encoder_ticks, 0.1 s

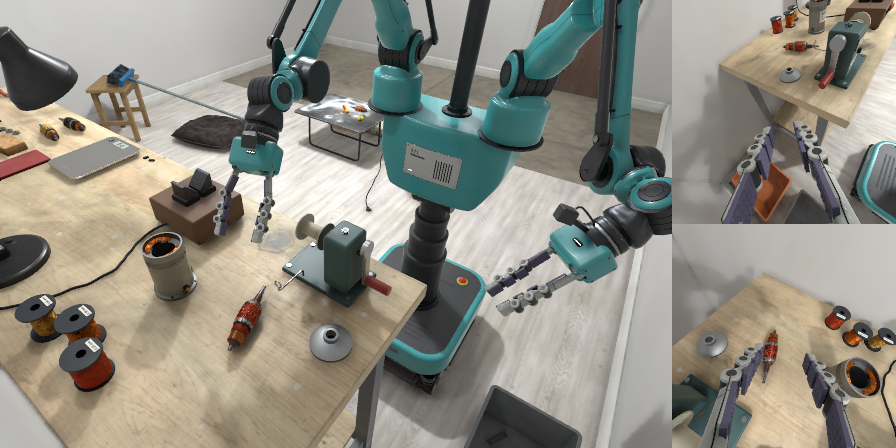R joints -3 41 132 16 47 157, 774 -81 1059, 66 24 -71, 34 -94 0, 59. L joints 36 44 146 50 83 96, 597 349 1011, 54 -54 -64, -71 -71 0, 30. Torso joints 247. Camera 1117 377 1514, -63 -45 -63, -59 81 1
2009,2510,3552,2227,2586,3836,59,2457,2544,3714,2615,2992,3139,30,247

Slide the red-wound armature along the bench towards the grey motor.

done
